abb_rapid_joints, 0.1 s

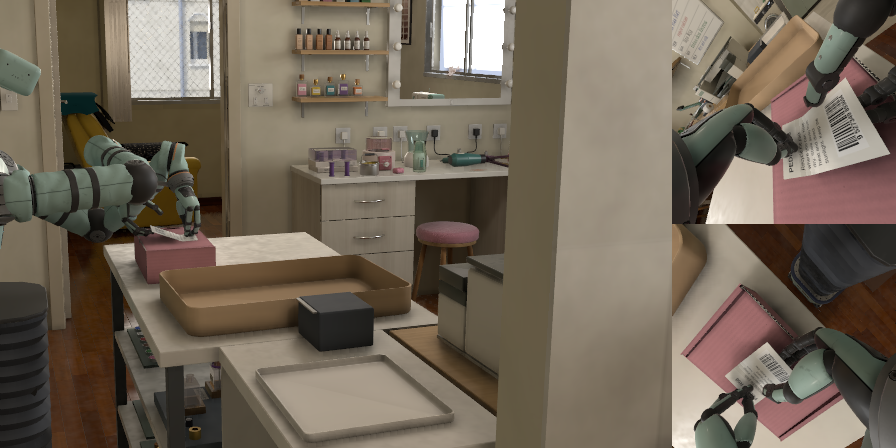R joints 104 13 -67 96 119 -135 -29, 453 87 124, 88 -8 -46, -46 -6 -88, 37, tips 13 15 104, 17 64 106, 3 65 105. L joints 60 24 -11 97 107 -127 24, 537 87 90, 0 0 -100, -35 94 0, 0, tips 11 -40 102, 18 -36 103, 4 -39 103. Torso joints 200. Base. Camera 160 -2129 567, 32 93 -20, 95 -32 1
T_ROB_R: MoveAbsJ [103.7,13.4,-67.2,96.2,118.8,-135.4,-28.6], vmax, fine, tool0;
T_ROB_R: g_MoveTo 37.0;
T_ROB_R: Set_thumb [12.5,15.0,104.3];
T_ROB_R: Set_index [17.4,64.0,106.0];
T_ROB_R: Set_middle [3.0,65.2,105.2];
T_ROB_L: MoveAbsJ [60.0,24.2,-10.6,96.7,106.5,-126.5,23.9], vmax, fine, tool0;
T_ROB_L: g_MoveTo 0.0;
T_ROB_L: Set_thumb [11.1,-40.2,102.0];
T_ROB_L: Set_index [17.5,-36.5,103.3];
T_ROB_L: Set_middle [3.6,-39.5,103.4];
Set_torso [200.4];
Set_base [0.0,0.0,0.0];

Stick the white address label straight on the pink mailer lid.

T_ROB_R: MoveAbsJ [104.8,13.3,-67.8,97.3,120.4,-134.9,-27.0], vmax, fine, tool0;
T_ROB_R: g_MoveTo 35.3;
T_ROB_R: Set_thumb [12.4,14.8,104.2];
T_ROB_R: Set_index [18.3,62.4,104.9];
T_ROB_R: Set_middle [3.9,63.5,105.1];
T_ROB_L: MoveAbsJ [59.6,23.9,-10.5,96.4,106.0,-126.4,23.3], vmax, fine, tool0;
T_ROB_L: Set_thumb [17.1,-65.5,86.8];
T_ROB_L: Set_index [14.9,-20.7,93.7];
T_ROB_L: Set_middle [4.7,-31.3,98.5];
